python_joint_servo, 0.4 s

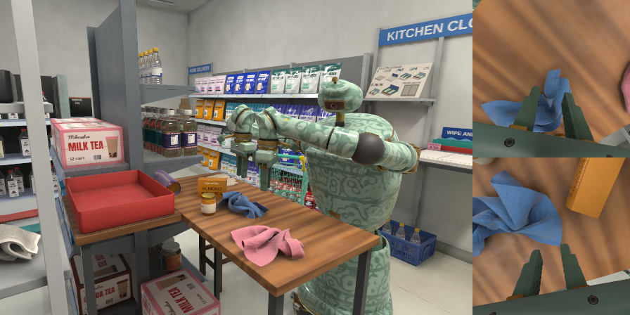R joints 124 27 -83 89 -126 129 25, 589 -118 103, 1 -1 -100, -13 -99 1, 26. L joints 123 13 -83 76 142 -126 54, 607 40 100, 1 -1 -100, 82 57 0, 30. Torso joints 107. Base. Camera 1198 715 374, -56 -80 -20, -82 57 2
right.servo_j([2.162, 0.467, -1.445, 1.556, -2.205, 2.248, 0.439])
right.gripper.move(0.026)
left.servo_j([2.153, 0.229, -1.446, 1.331, 2.487, -2.195, 0.941])
left.gripper.move(0.030)
torso.move(0.107)
base.move(0.000, 0.000, 0.000)

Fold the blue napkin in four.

right.servo_j([2.134, 0.498, -1.465, 1.632, -2.170, 2.180, 0.254])
right.gripper.move(0.022)
left.servo_j([2.126, 0.239, -1.469, 1.353, 2.458, -2.171, 0.966])
